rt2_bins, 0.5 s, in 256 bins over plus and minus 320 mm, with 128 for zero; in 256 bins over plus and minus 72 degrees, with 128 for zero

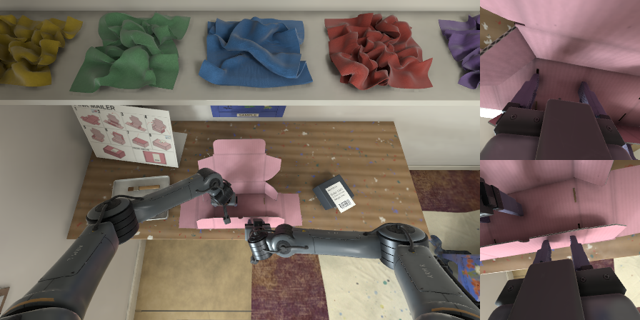R 272 -64 59, 37 1 -93, 2 -100 0, 40. L 364 68 15, 0 0 -100, 2 -100 0, 80. Base. Camera 216 0 937, 36 0 -93, 0 -100 0

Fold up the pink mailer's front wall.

0 137 128 119 128 128 128 147 128 128 128 128 128 128 38 128 128 128
